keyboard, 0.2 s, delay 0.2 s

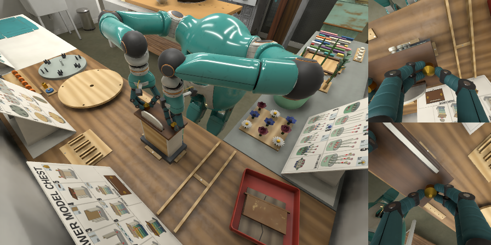R -140 461 491, 0 100 -1, -100 0 -9, 16, tips 0 -17 145, 12 17 147, -12 15 146. L -28 462 390, -1 100 0, 47 0 -88, 17, tips 0 17 146, 12 -17 146, -12 -16 147. Base. Camera 668, 1 76 65, 100 -1 0

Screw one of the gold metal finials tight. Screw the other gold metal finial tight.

R> a1 r1 s1 e26 x15 thumb 0 2 -1 middle 0 -1 0 L> a1 e26 x15 thumb 0 -1 -1 index 0 1 0 middle 0 1 0
